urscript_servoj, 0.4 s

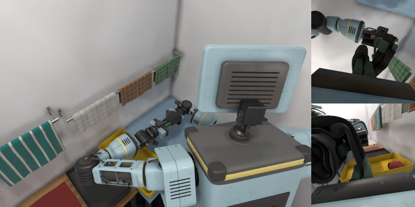R joints 66 -9 -39 51 111 -87 94, 440 167 209, -54 84 0, 84 54 1, 6. L joints 76 72 -85 130 -125 -11 11, 420 131 260, 46 -89 -4, 89 46 -3, 6. Torso joints 463. Base. Camera -264 391 1099, 70 -17 -70, -21 -98 2
servoj([1.1534, -0.1645, -0.6776, 0.8880, 1.9434, -1.5222, 1.6335]) # right
rq_move(242) # right
servoj([1.3334, 1.2558, -1.4885, 2.2676, -2.1819, -0.1984, 0.1933]) # left
rq_move(241) # left
set_torso([0.463])
set_base([0.000, 0.000, 0.0000])

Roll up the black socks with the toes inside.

servoj([1.1335, -0.1486, -0.6777, 0.9042, 1.9415, -1.5276, 1.6260]) # right
rq_move(251) # right
servoj([1.3365, 1.2555, -1.4919, 2.2673, -2.1861, -0.1997, 0.1960]) # left
rq_move(246) # left
set_base([0.000, 0.000, 0.0003])
